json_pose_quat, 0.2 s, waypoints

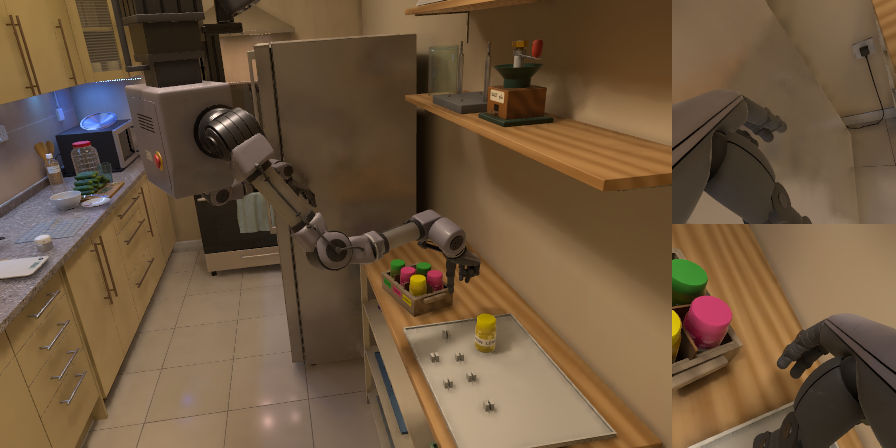R 573 -438 998, 0 0 -100, 97 23 0, 66, tips 15 6 124, 24 88 125, 5 87 126, -11 40 66, -27 38 59. L 592 425 1005, 0 0 -100, -100 0 0, 96, tips 15 12 123, 26 -105 124, 5 -106 125, -16 -106 122, -40 -102 103. Base. Camera -394 -1203 1699, 54 75 -38, 80 -60 -6
{"right": {"position": [0.573, -0.438, 0.998], "rotation": [0.002, -0.622, -0.783, 0.000], "gripper": 0.066, "thumb": [0.015, 0.006, 0.124], "index": [0.024, 0.088, 0.125], "middle": [0.005, 0.087, 0.126], "ring": [-0.011, 0.040, 0.066], "little": [-0.027, 0.038, 0.059]}, "left": {"position": [0.592, 0.425, 1.005], "rotation": [0.000, 0.707, -0.707, 0.000], "gripper": 0.096, "thumb": [0.015, 0.012, 0.123], "index": [0.026, -0.105, 0.124], "middle": [0.005, -0.106, 0.125], "ring": [-0.016, -0.106, 0.122], "little": [-0.040, -0.102, 0.103]}, "base": [0.000, 0.000, 0.000]}

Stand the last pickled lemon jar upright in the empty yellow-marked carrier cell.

{"right": {"position": [0.558, -0.491, 0.994], "rotation": [-0.002, -0.665, -0.747, 0.001], "gripper": 0.067, "index": [0.024, 0.087, 0.125], "middle": [0.005, 0.088, 0.126]}, "left": {"position": [0.593, 0.425, 1.005]}}
